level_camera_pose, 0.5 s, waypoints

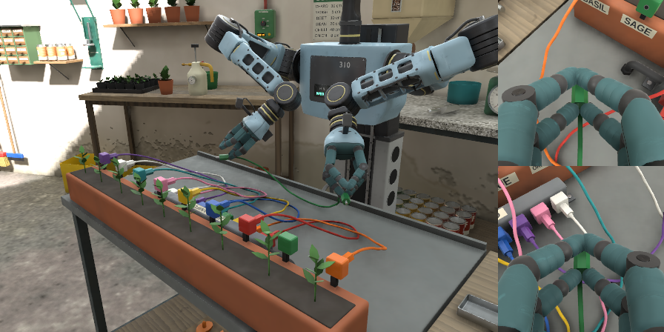R -68 332 1052, -76 64 -9, -13 -1 99, 0, tips 19 -2 130, 19 6 131, -19 9 132, -19 -7 131. L 188 321 741, -11 66 -75, -99 1 15, 0, tips 19 1 131, 19 -8 132, -19 -9 131, -19 7 131. Base. Camera 478, -1 34 94, 100 3 0
R483583513424564491487499599000t500500500i500500500m500500500r500500500 L547580435489566425401501515000t500500500i500500500m500500500r500500500 B500500500

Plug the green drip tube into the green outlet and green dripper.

R501587481438564455441500581000t500533471i500453450m500452450r500546453 L536580420456566439419500558000t500465469i500549448m500546454r500454452
